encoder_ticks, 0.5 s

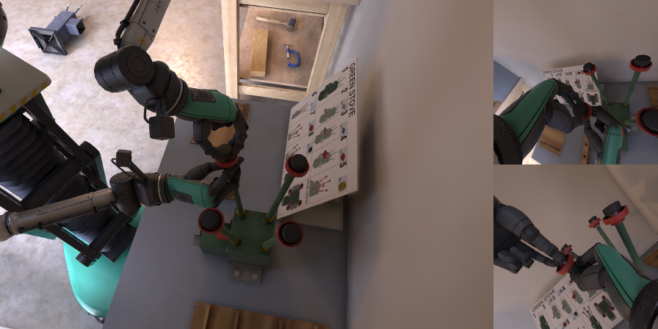R joints 18 1 -59 74 74 23 24, 454 223 343, 29 96 -2, 94 -28 17, 0, tips 16 46 122, 25 52 126, 5 42 118, -10 43 56, -22 42 51. L joints 91 53 -104 125 47 -98 134, 438 210 401, 17 -7 -98, -54 -84 -3, 20, tips 15 -29 124, 24 -65 125, 6 -64 125, -10 -40 63, -21 -39 57. Torso joints 450. Base. Camera 633 -29 883, -26 42 -87, 84 55 2
2253,2060,1373,2894,2891,2305,2318,0,16,46,122,25,52,126,5,42,118,-10,43,56,-22,42,51,3089,2653,864,3469,2586,936,3571,20,15,-29,124,24,-65,125,6,-64,125,-10,-40,63,-21,-39,57,450,0,0,2048

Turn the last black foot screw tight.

2244,2078,1377,2917,2892,2305,2313,0,21,79,100,16,27,114,5,36,114,-10,44,55,-21,42,51,3144,2901,766,3565,2413,1428,2943,5,20,-66,107,21,-45,118,5,-46,117,-10,-40,59,-21,-40,53,448,0,0,2048
